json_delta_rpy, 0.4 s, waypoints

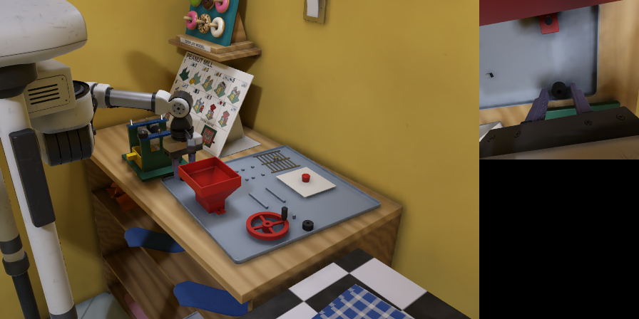R 623 116 27, 0 0 -100, -99 11 0, 42. Base. Camera -77 -887 693, 61 65 -46, 73 -68 1

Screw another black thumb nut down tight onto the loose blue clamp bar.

{"arm": {"position": {"x": 0.0, "y": 0.0, "z": -6.0}, "rotation": {"roll": 0.0, "pitch": -0.1, "yaw": 0.0}, "grip": 0.02}, "base": {"forward": 0.1, "left": 0.0, "turn_left": 0.0}}
